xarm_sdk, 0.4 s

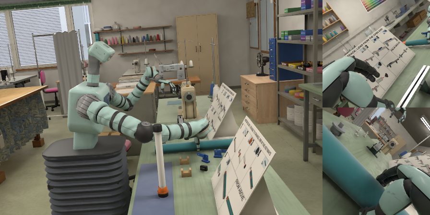R 585 -107 27, 0 31 -95, -1 95 31, 47, tips 13 8 104, 18 67 105, 4 68 105. L 463 343 230, 14 -32 -94, -90 36 -26, 50, tips 13 -7 105, 18 -71 106, 4 -70 105. Base. Camera 444 -1755 599, -2 98 -21, 100 0 -8
right.set_servo_cartesian([585.1, -107.2, 26.6, 161.9, 0.1, -179.3])
right.set_gripper_position(500)
right.move_thumb(13.0, 7.6, 104.4)
right.move_index(17.6, 67.5, 105.0)
right.move_middle(3.6, 67.8, 105.4)
left.set_servo_cartesian([463.0, 343.3, 230.0, -164.6, -13.6, -115.5])
left.set_gripper_position(532)
left.move_thumb(13.0, -7.4, 104.9)
left.move_index(17.7, -70.5, 105.7)
left.move_middle(3.6, -70.5, 105.4)
base.move(0.0, 0.0, 0.0)

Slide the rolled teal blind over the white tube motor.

right.set_servo_cartesian([581.7, -107.9, 38.0, 162.0, 0.1, -179.4])
right.set_gripper_position(311)
right.move_thumb(14.0, 34.8, 99.1)
right.move_index(16.8, 48.5, 102.0)
right.move_middle(3.6, 56.1, 103.0)
left.set_servo_cartesian([463.1, 343.1, 230.0, -164.5, -13.6, -115.5])
left.set_gripper_position(539)
left.move_thumb(13.1, -7.5, 104.9)
left.move_index(17.7, -70.7, 105.7)
left.move_middle(3.5, -70.4, 105.4)
base.move(0.0, 0.1, 0.0)
